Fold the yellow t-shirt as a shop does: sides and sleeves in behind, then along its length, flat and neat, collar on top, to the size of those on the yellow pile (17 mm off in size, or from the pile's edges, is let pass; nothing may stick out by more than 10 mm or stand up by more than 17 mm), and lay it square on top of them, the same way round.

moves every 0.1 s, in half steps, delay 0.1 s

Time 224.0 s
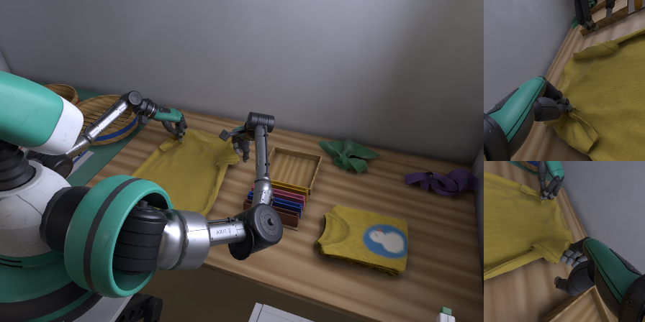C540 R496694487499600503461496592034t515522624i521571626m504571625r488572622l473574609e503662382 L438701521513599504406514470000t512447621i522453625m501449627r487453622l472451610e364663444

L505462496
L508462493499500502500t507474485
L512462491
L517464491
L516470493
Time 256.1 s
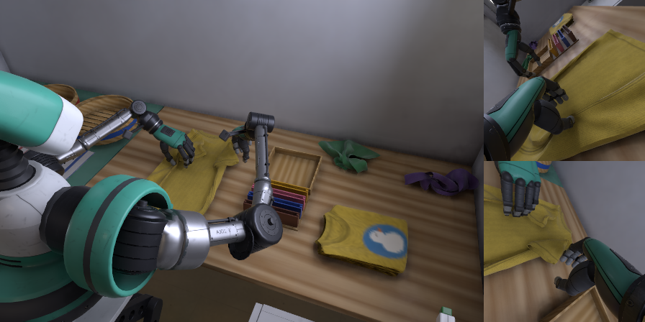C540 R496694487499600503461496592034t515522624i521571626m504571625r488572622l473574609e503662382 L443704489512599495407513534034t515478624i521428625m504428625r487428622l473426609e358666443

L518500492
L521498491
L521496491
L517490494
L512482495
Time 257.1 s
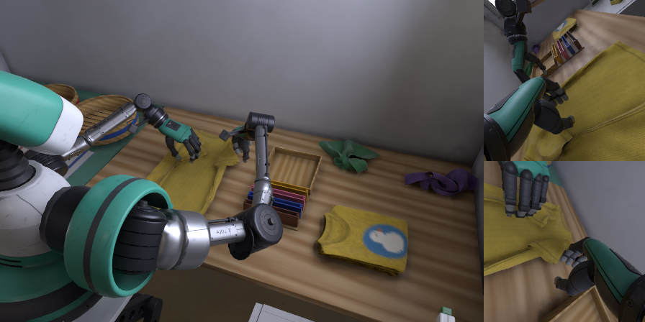C540 R496694487499600503461496592034t515522624i521571626m504571625r488572622l473574609e503662382 L448695486512599496406513533034t515478624i521429625m504428625r487428622l472426609e360664444

L457454487498488499500
L451456486498488499500
L448462487498488499500
L448466491498486499500
L450470495500486500500
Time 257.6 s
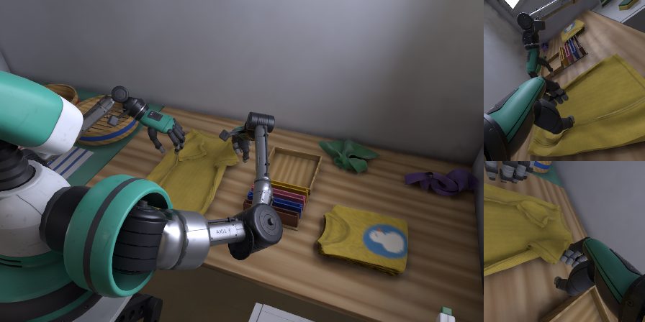C540 R496694487499600503461496592034t515522624i521571626m504571625r488572622l473574609e503662382 L437683483514599497403514521034t515478624i521429625m504428625r487428622l472426609e347667443

L449474497500484500500
L449476497498484499500
L448478498499484497500
L449482501499484497500e448496487
L449484501498484499500e451494486
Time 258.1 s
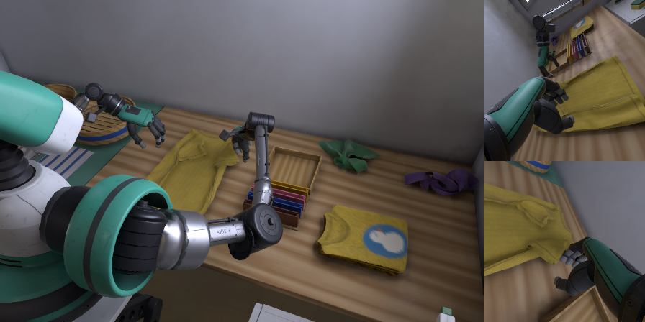C540 R496694487499600503461496592034t515522624i521571626m504571625r488572622l473574609e503662382 L423676482516599499402516507034t515478624i521429625m504428625r487428622l472426609e334669439

L451486502498486499500
L454488504498488499500
L456492505500488500500
L460494505500490500500
L469496503500492500500
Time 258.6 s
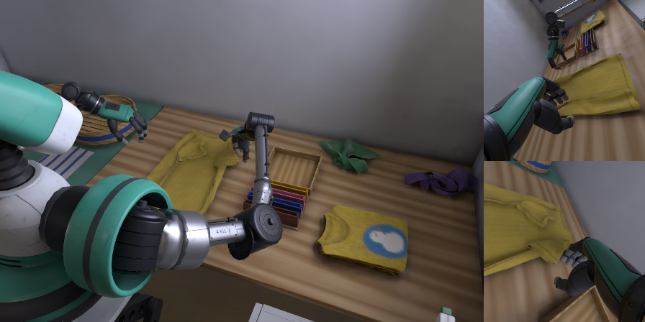C540 R496694487499600503461496592034t515522624i521571626m504571625r488572622l473574609e503662382 L410673483517598501402517493034t515478624i521429625m504428625r487428622l472426609e322668435

L481498501
L493498501500498500500
hold
hold
R487496502
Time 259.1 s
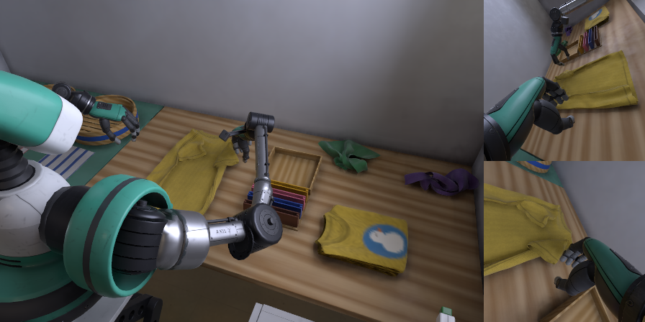C540 R496694487499600503461496592034t515522624i521571626m504571625r488572622l473574609e503662382 L405672483518598502402518489034t515478624i521429625m504428625r487428622l472426609e318667433

R475492504498502499500
R465490505
R461488508498502499500 L500500500
R458490509498502499500
R454490509498502499500
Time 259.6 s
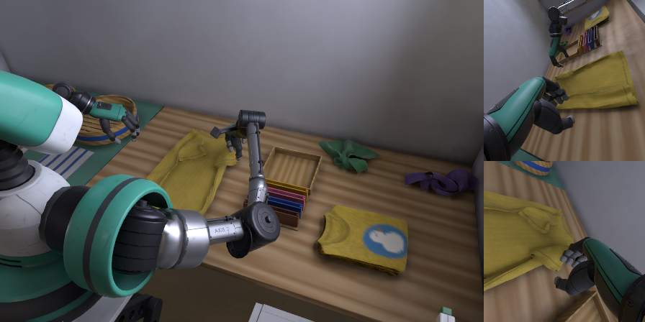C540 R489692488499600502463498593034t515522624i521571626m504571625r488572622l473574609e501662384 L405672484517598502402518489034t515478624i521429625m504428625r487428622l472426609e318667433

R450492511497502501500
R447494512497502501500
R444496514498504499500
R443498516498504499500
R437502518498502499500
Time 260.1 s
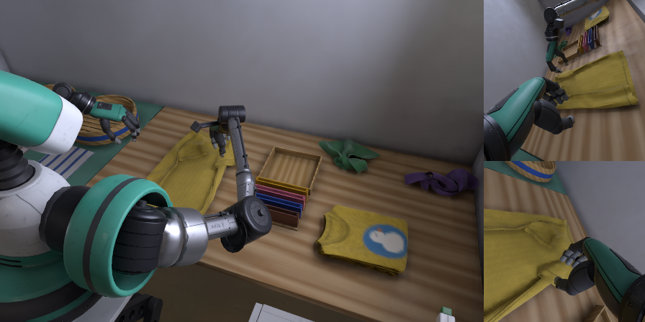C540 R476691491500600500465500594034t515522624i521571626m504571625r488572622l473574609e497662388 L405672484517598502402518489034t515478624i521429625m504428625r487428622l472426609e318667433

R437504518498502499500
R437504518498504499500
R439506519498504499500
R445508517498504499500
R454510513
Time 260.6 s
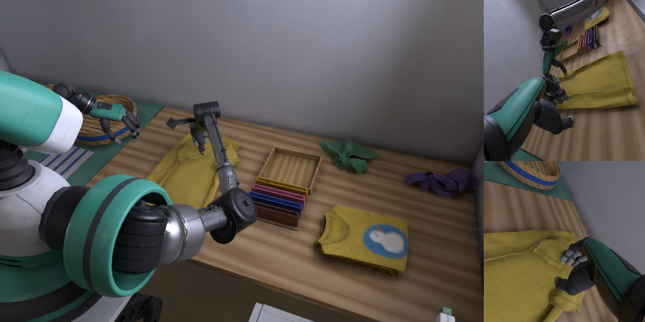C540 R460692496501600498467502595034t515522624i521571626m504571625r488572622l473574609e489663395 L405672484517598502402518489034t515478624i521429625m504428625r487428622l472426609e318667433

R465512510500502500500
R472514509500502500500
R480524507
R484534505
R489536503
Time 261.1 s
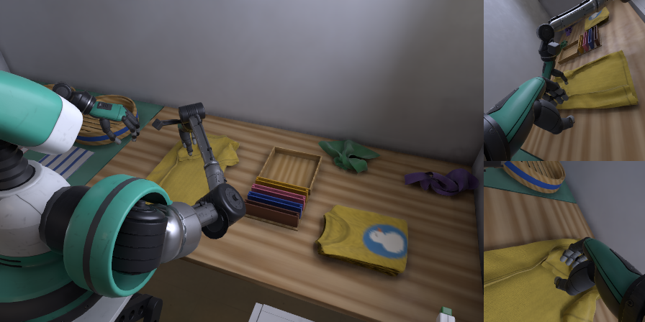C540 R450696499501600497469503595034t515522624i521571626m504571625r488572622l473574609e483663399 L405672484517598502402518489034t515478624i521429625m504428625r487428622l472426609e318667433

R494532503
R497520501
hold
hold
hold
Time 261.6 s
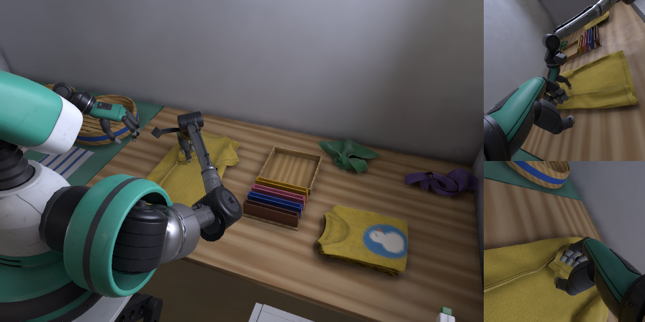C540 R449703499501600497469503595034t515522624i521571626m504571625r488572622l473574609e481665398 L405672484517598502402518489034t515478624i521429625m504428625r487428622l472426609e318667433

R500500500
R500502500
R500504500
R500506500
R498506499
R499504497
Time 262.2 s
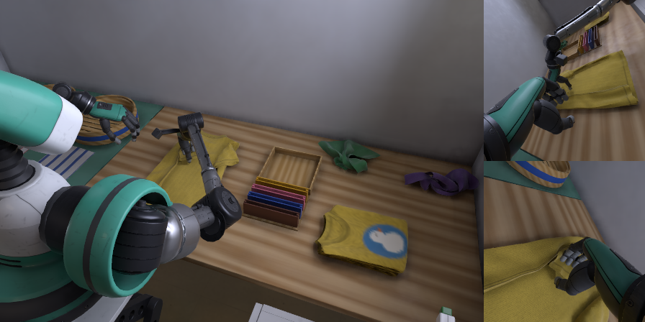C540 R449704500501600497469503595034t515522624i521571626m504571625r488572622l473574609e481665398 L405672484517598502402518489034t515478624i521429625m504428625r487428622l472426609e318667433

R501504498
R500504500
R500506500
R500506500
R501506498
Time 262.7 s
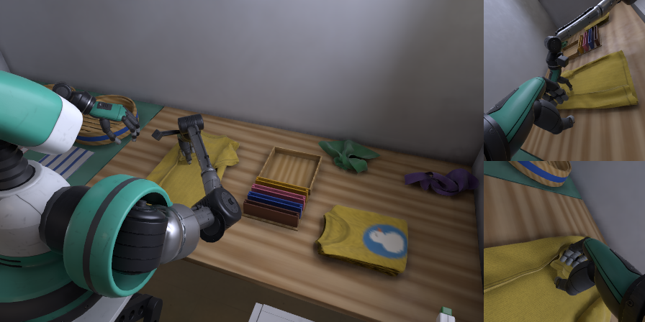C540 R449705499501600498469502595034t515522624i521571626m504571625r488572622l473574609e481666398 L405672483518598502402518489034t515478624i521429625m504428625r487428622l472426609e318667433

R501506498i500501499
hold
R500506500m500501501
hold
R501506498t500502500m500500501r500496500l500495500
Rt501507499i500498500m500499500r500495500
Rt501510498i500496500m500498499
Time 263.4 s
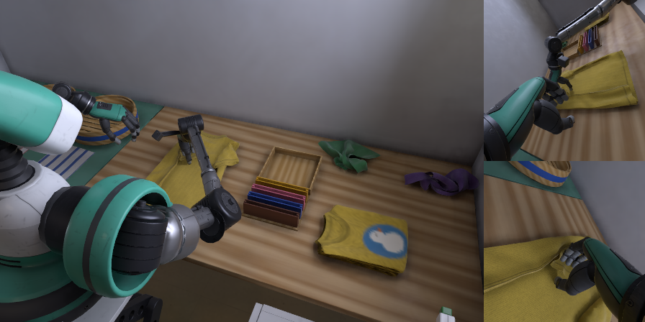C540 R449706499501600498469502595033t515523624i521571625m504571625r488571622l473573609e480666398 L405672483518598502402518489034t515478624i521429625m504428625r487428622l472426609e318667433

Rl500498500
R500506500t501512497i500493499m500496499r500498500l500498500
R499504502t502520493i499488497m500493499
R498504503t502525490i499485496m500491498r500498500l500498500
R500502504t502519492i500487496m500492498r500497500l500497500
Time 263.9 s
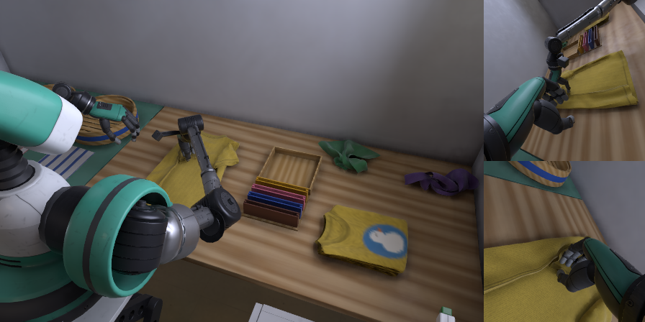C540 R449706500501600498469502595009t517540620i521563624m504566623r488566622l473568609e480666398 L405672483518598502402518489034t515478624i521429625m504428625r487428622l472426609e318667433

R499502506i500489497m500494499r500496500l500496500
R497500505t502511495i500488496m500495499r500496500l500495500
R497500505t501512494i499487496m500496500r500496500l500495500
R499502506t502514494i499486496m500496500r500496500l500496500
R498500508t502514493i499485495m500496499l500497500
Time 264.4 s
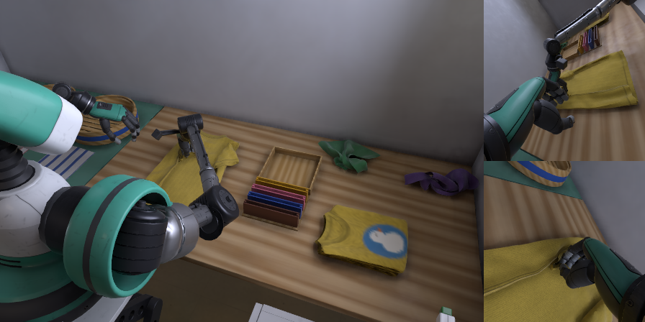C540 R448706501501600498469503595000t517549618i521560624m504556622r488560622l472561609e479665400 L405672483517598502402518489034t515478624i521429625m504428625r487428622l472426609e318667433

R498500508t502515493i499484495m500496499r500497500l500498500
R499502506t502516492i499483494m501495499r500497500l500497500
R499502506t502517492
Rt503518491i500483493m500494498r500498500l500497500
R498502503t503519490i500482493r500498500
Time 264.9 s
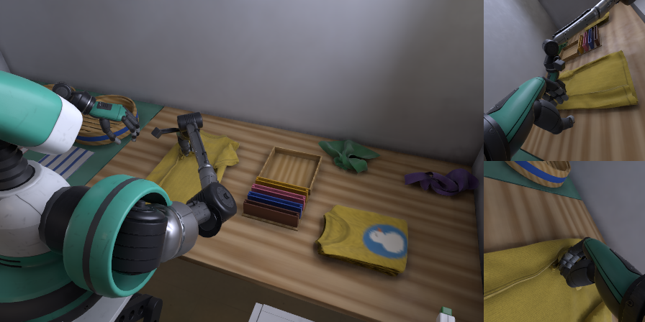C540 R448706503501600498469503595000t516549619i520559625m505555623r488555622l472557609e478664401 L405672483518598502402518489034t515478624i521429625m504428625r487428622l472426609e318667433

Rr500498500l500498500
Ri500481493m501494498r500498500
Ri500481492
Rt502520489i499481492m501494497r500499500l500499500
Ri498481492m500494497r500499500
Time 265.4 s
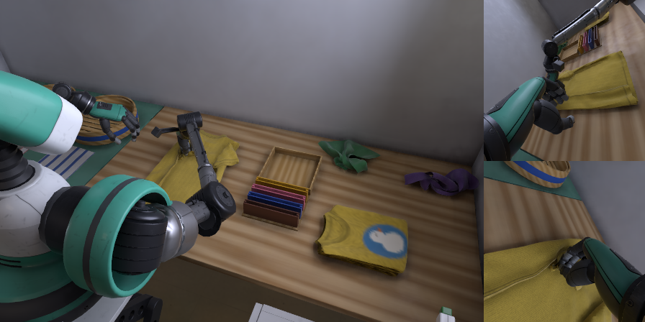C540 R447706503501600498469502595000t517550619i522558625m504553624r488552622l472554609e477664401 L405672483518598502402518489034t515478624i521429625m504428625r487428622l472426609e318667433

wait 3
Rm501494497
hold
R501496498
R501490498
R504484497
R506482497
R511482497502498501500
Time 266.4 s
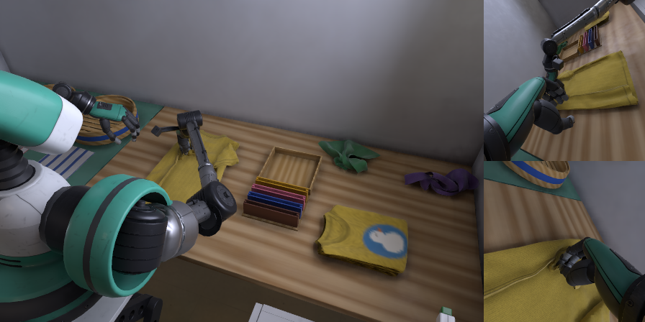C540 R448704503501600497469503595000t517550619i523558625m504553624r488552622l472554609e478663401 L405672484518598502402518489034t515478624i521429625m504428625r487428622l472426609e318667433

R514484496502494501500
R519486495502492501500
R522488494502492501500
R525494493502490501500
R525498491502490501500
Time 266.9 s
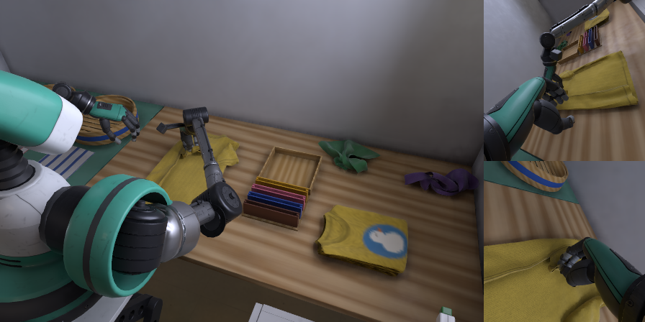C540 R452700502500600499465501594000t517550619i523558625m504553624r488552622l472554609e481663400 L405672484518598502402518489034t515478624i521429625m504428625r487428622l472426609e318667433

R523502492502492501500
R517506494500492500500
R515510494500492500500
R515512494500492500500
R512516495500494500500
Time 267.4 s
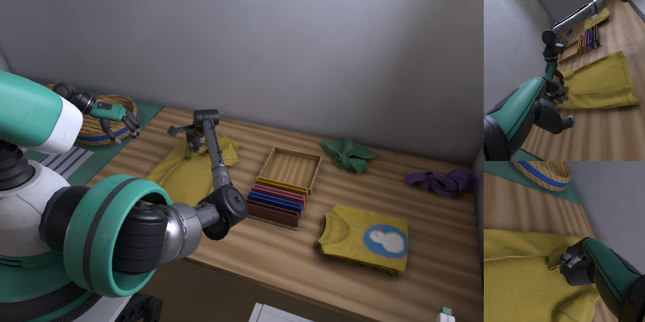C540 R457701500500600500457500590000t517550619i523558625m504553624r488552622l472554609e485663398 L405672484518598502402518489034t515478624i521429625m504428625r487428622l472426609e318667433

R509514496500494500500
hold
hold
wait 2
Rt501514493i497484494m500496498r500502500l500501500
Rt499498500i497496497m500505500r499509500l499508501
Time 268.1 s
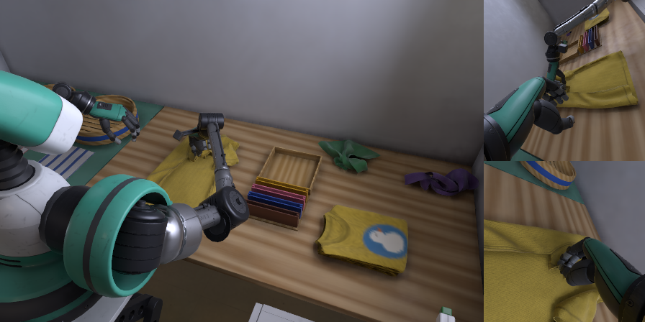C540 R459704500500600500453500588000t517550619i523558625m504553624r488552622l472554609e485664397 L405672484518598502402518489034t515478624i521429625m504428625r487428622l472426609e318667433

Rt498480504i498508499m500513501r500512500l500515500
Rt498474505i498511500m500514502r500514500
Rt499473505i499512501m500512502
Rt500488502i500505501m500505501r500506500l501505500
Rt500497500m500502500
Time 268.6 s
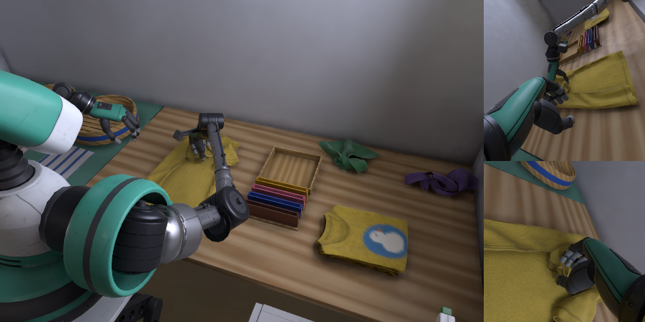C540 R459704500500600500453500588031t515524625i521570625m504569626r487568622l472569609e485664397 L405672484518598502402518489034t515478624i521429625m504428625r487428622l472426609e318667433

Rt500502500
hold
Rt500501500
R501500498
R502500497
R503500495
R503498495
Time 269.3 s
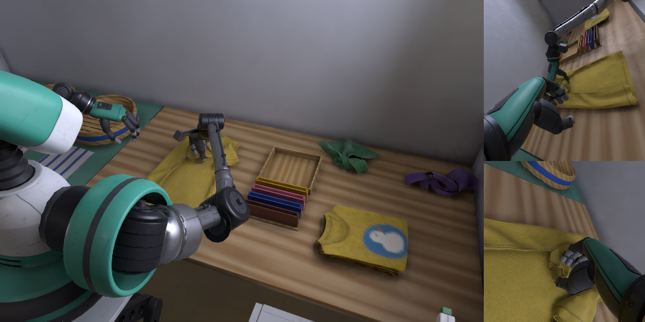C540 R460704499500600500453500588030t515524625i521569626m504570625r487570622l473572609e485664397 L405672484518598502402518489034t515478624i521429625m504428625r487428622l472426609e318667433

R504496493
R504496493
R505496491
R504496489
R507496488
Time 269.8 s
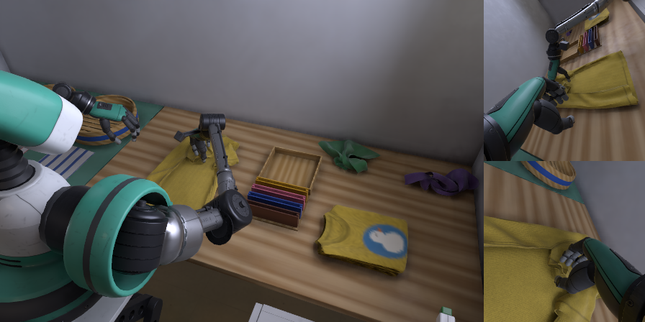C540 R461703497500600500453500588030t515524625i521569626m504570625r487570622l473572609e487664395 L405672484518598502402518489034t515478624i521429625m504428625r487428622l472426609e318667433

R507492488
R510480487
R513466485502500501500
R518458485503500502500
R518460485503500502500
